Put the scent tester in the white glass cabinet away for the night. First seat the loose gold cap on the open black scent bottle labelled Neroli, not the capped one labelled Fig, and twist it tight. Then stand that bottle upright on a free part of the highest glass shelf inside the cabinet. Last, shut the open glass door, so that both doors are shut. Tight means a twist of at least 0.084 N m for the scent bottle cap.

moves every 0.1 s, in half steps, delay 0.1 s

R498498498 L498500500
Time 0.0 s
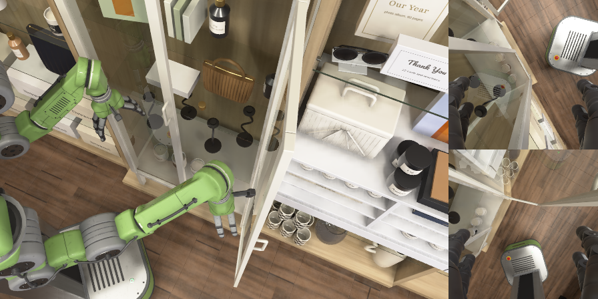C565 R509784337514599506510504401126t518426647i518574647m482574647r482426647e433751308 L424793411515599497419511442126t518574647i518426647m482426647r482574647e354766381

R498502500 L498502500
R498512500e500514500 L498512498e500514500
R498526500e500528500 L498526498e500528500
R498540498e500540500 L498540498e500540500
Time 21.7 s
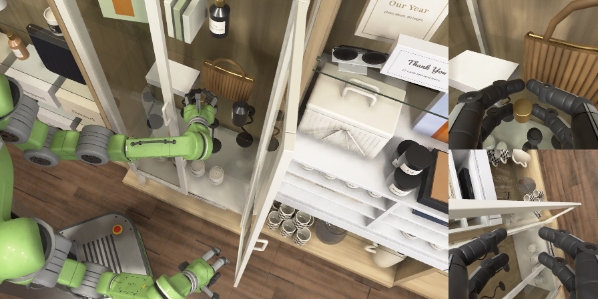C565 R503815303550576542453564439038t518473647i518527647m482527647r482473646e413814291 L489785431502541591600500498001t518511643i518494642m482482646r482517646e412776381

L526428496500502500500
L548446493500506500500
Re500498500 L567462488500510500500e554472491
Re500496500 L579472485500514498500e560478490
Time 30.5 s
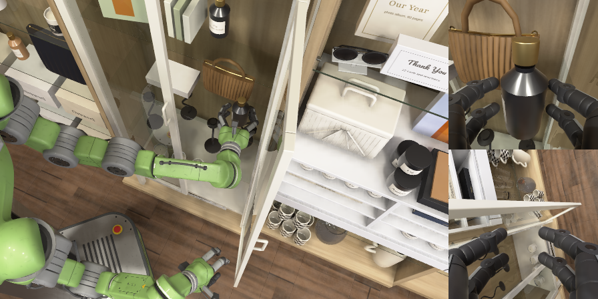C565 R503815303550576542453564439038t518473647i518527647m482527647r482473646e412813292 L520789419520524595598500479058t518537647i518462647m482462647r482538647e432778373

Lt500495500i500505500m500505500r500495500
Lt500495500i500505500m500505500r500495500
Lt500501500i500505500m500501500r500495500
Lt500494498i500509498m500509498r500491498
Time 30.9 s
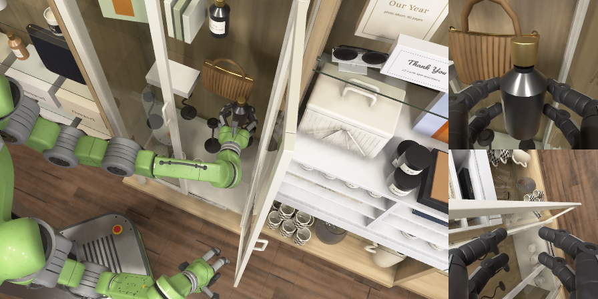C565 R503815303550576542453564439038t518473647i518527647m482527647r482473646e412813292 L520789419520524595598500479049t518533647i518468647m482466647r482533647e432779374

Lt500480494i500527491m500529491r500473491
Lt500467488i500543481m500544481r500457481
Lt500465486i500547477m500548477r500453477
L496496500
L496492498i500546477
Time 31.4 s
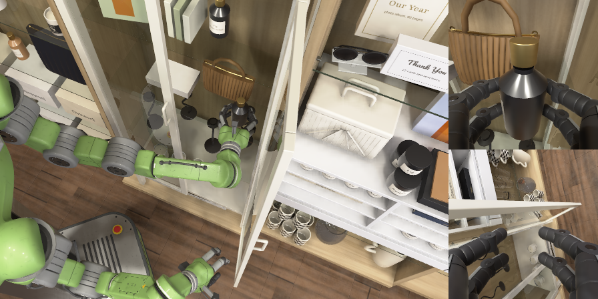C565 R503815303550576542453564439038t518473647i518527647m482527647r482473646e412813292 L520789419520524595598500479043t519529646i518470646m482468646r482530646e432778374

L496486492500500496500t500468486
L493476482500498492500m500548477
L486470467501494486500
L479466449501492476500
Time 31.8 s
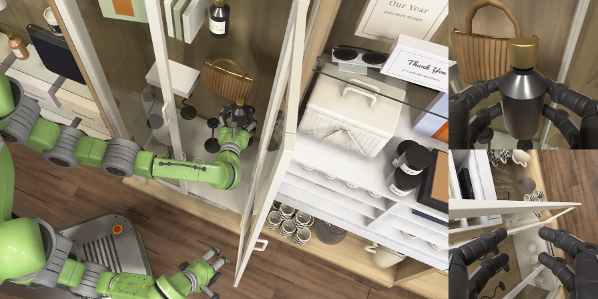C565 R504815303550576542453564439038t518473647i518527647m482527647r482473646e412813292 L520786416520524595598497480043t519528646i518470646m482468646r482530646e431778373

L470474432502496470500
Re508512498 L459486420506502466500e487508481
L447504419512510469500
L437522426520514475500
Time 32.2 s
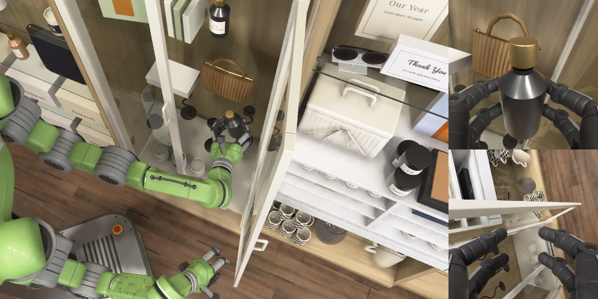C565 R504815303550576542453564439038t518473647i518527647m482527647r482473646e412814291 L514782402523517596595477481043t519528646i518470646m482468646r482530646e428779366

R499492510498496498500 L436546442527516482500
R501486524492490497500 L445568459531512490500
R509476546479476491500 L458588473534510498500
R516464567469462488500 L475602480534508504500
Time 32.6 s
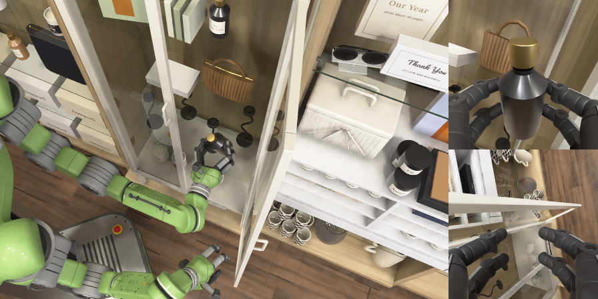C565 R504813306549577541458563435038t518473647i518527647m482527647r482473646e414814291 L503792390534496594590472466043t519528646i518470646m482468646r482530646e413793364

R517450587465450482500 L487608479531508510500
R516440597463442478500 L498602474523508513500
R512440601464440476500 L502582474515506511500
R508440604468440476500 L503556478506504508500
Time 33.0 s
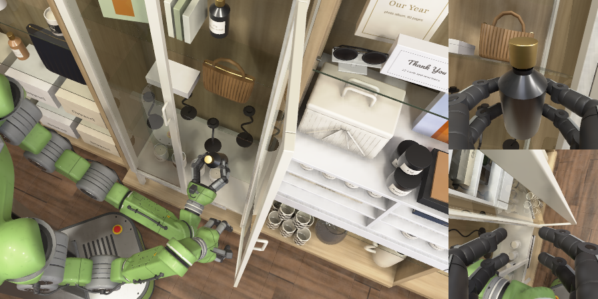C565 R507805321545580539488549413038t518473647i518527647m482527647r482473646e423807295 L501811385540481590589484457042t519528646i518470646m482468646r482530646e410802363

R499446606473444480500 L501532488502504506500
R487452611475448484500 L500512494
R473466612475450490500
R461482609475450492500 L496496502498500500500
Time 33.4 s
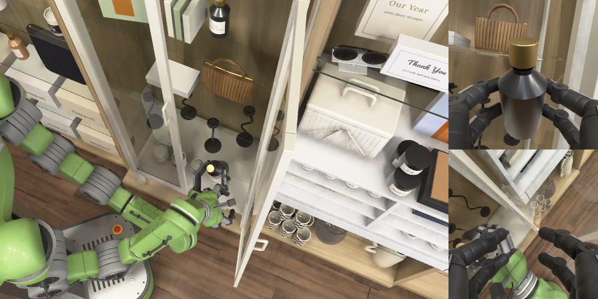C565 R507793346541583539534525410038t518473647i518527647m482527647r482473646e430798304 L502819382543480588588490454042t519528646i518470646m482468646r482530646e412802360

R450498601476450493500 L496498502
R443512590478452495500
R446516569480460497500
R457516547486470499500
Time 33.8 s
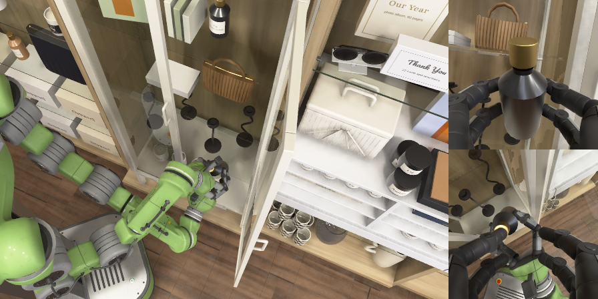C565 R497794366531588536564509424038t518473647i518527647m482527647r482473646e429791312 L502819382543480588588490455042t519528646i518470646m482468646r482530646e412802360

R474510526492482498500
R487504511
hold
hold
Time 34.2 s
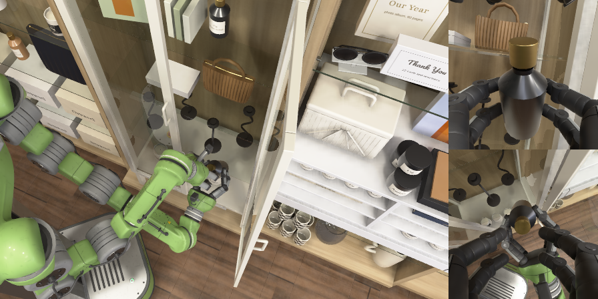C565 R492796370528590534572504431038t518473647i518527647m482527647r482473646e427790315 L502819382543480588588490454042t519528646i518470646m482468646r482530646e412802360

hold
R498510502
R500522506502500498500
R503534510504500496500
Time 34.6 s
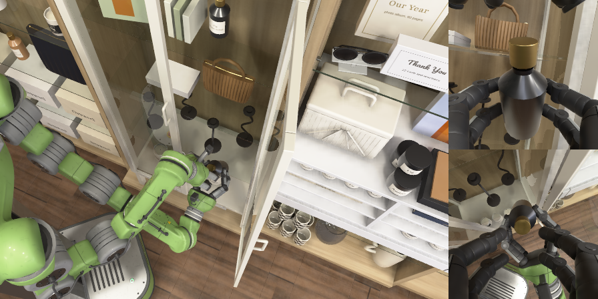C565 R492798371528590534572504431038t518473647i518527647m482527647r482473646e427790314 L502819382543480588588490454042t519528646i518470646m482468646r482530646e412802360

R505540512504500496500
R505534512
R503522510t500503500i500497500m500497500r500503500
R502512506t500505500i500495500m500495500r500505500
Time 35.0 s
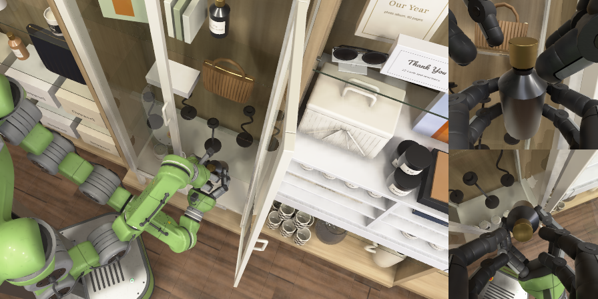C565 R494804373529589536572504431038t518473647i518527647m482527647r482473646e426796314 L502819382543480588588490454042t519528646i518470646m482468646r482530646e412802360

R500508504i500495500m500495500
Rt500505500i500495500m500495500r500505500
Rt500505500i500495500m500495500r500505500
Rt500505500i500495500m500495500r500505500
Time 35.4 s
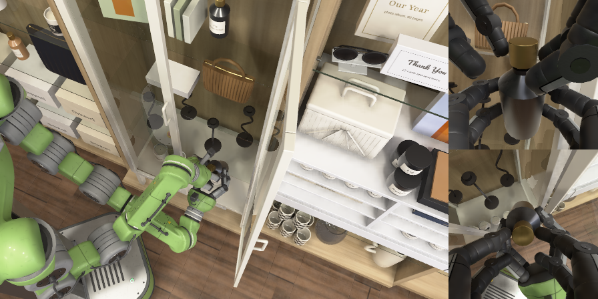C565 R494806374530588536572504431026t518479646i518521647m482522647r482478646e426797314 L502819382543480588588490454042t519528646i518470646m482468646r482530646e412802360

Rt500505500i500495500m500495500r500505500
Rt500499500i500500499m500495500r500505500
Ri500500499m500495500r500505500
Rm500495500r500505500
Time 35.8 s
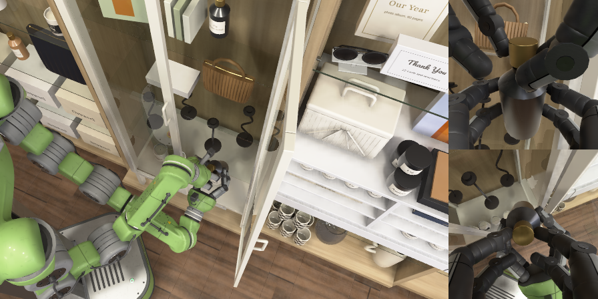C565 R494806374530588536572504431024t518480647i518520647m482516647r482484646e426797314 L502819382543480588588490454042t519528646i518470646m482468646r482530646e412802360

Rm500495500r500505500
Rm500495500r500505500
Rm500495500r500505500
Rm500495500r500505500
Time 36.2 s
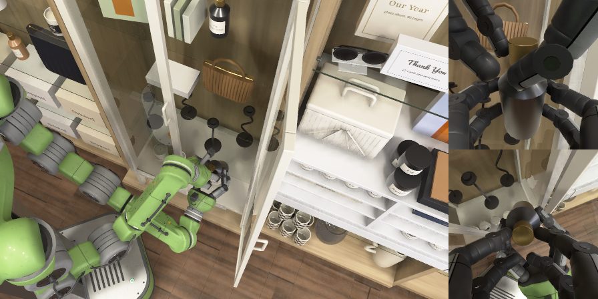C565 R494806373530588536572504431025t518479647i518520646m482511647r482489647e426797314 L502819382543480588588490454042t519528646i518470646m482468646r482530646e412802360

Rm500495500r500505500
Rt500505498i500494498m500494497r500506497
Rt500518493i500476490m500477487r500522487
Rt500529485i500461478m500464473r500536473
Rt500532483i500457473m500460468r500539469
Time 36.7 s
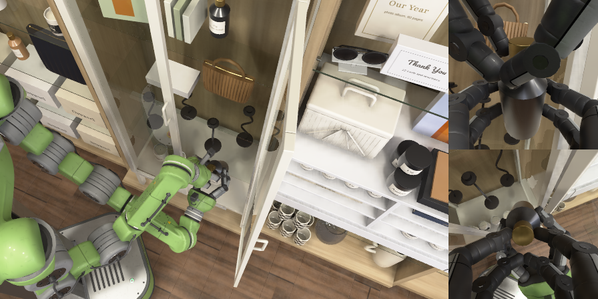C565 R494806373530588536572504431021t518482646i518519646m482506646r482494646e426797314 L502819382543480588588490454042t519528646i518470646m482468646r482530646e412802360

Rt500531483i500457473r500539469
R498498500502502500500
R496498502506518508500 Lt500469487i501547476m501548476
R492496506513540515500
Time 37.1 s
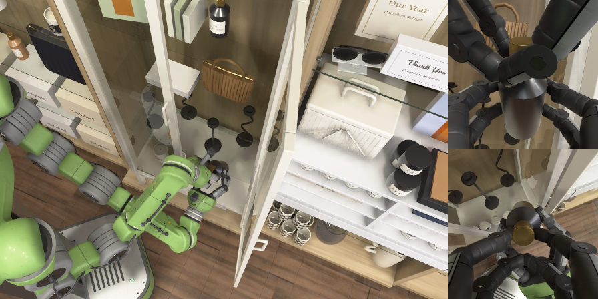C565 R494807374530588536572504431018t518483645i518518645m482504645r482495645e426798314 L502819382543480588588490454043t519528646i518470646m482468646r482530646e412802360

R491496513524568527500
R491494517532590536500
R493492518535602540500
R495490518535604542500
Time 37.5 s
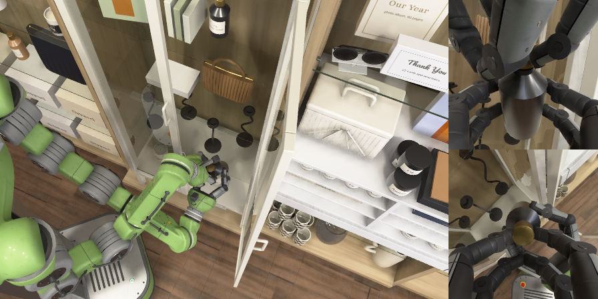C565 R493806376530588537534526410018t518483646i518518645m482504645r482495645e427799316 L502819382543480588588490454043t519529646i518470646m482468646r482530646e412802360

R499490518537604542500
R503490516537604542500
R507490514535604542500
R511488511535604542500
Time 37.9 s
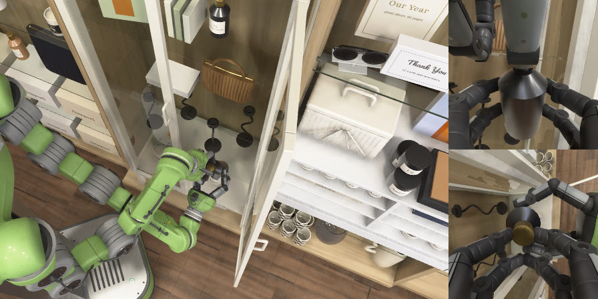C565 R493805379530588537456547423018t518483645i518518645m482504645r482495645e430801320 L502819382543480588588490454042t519528646i518470646m482468646r482530646e412802360

R513490509535604542500
R514490505537606542500
R516492501537606542500
R516492497537604542500e516496507
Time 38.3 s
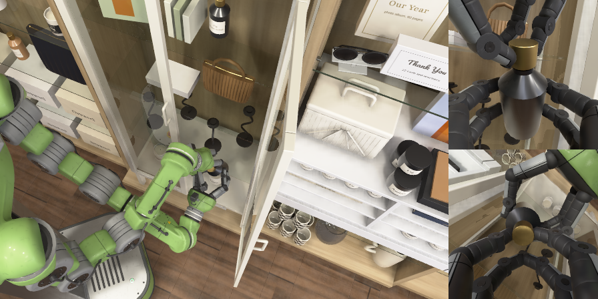C565 R496803381530588536411539478018t518483645i518518645m482504645r482495645e435801323 L502819382543480588588490454042t519528646i518470646m482468646r482530646e412802360

R516494493535604542500e516494501
R513496489535604542500
R511500487535604542500e510500497 Le500508502
R509498485537604542500e508500494 Le500502502
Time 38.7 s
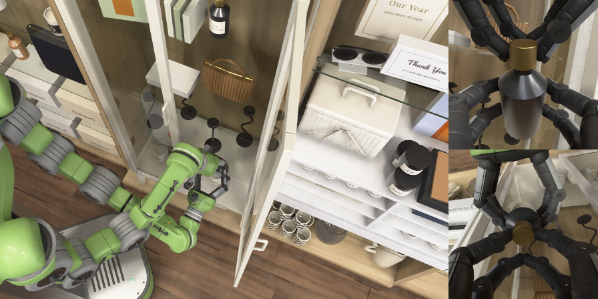C565 R500803380530588536421502561018t518484645i518518645m482504645r482495645e438802324 L502819382543480588588490454042t519528646i518470646m482468646r482530646e412802360

R505502484537604542500e502500492
R501504484535602542500e499502490 Le504500500
R499504484532594538500
R495504486528582532500e500506492
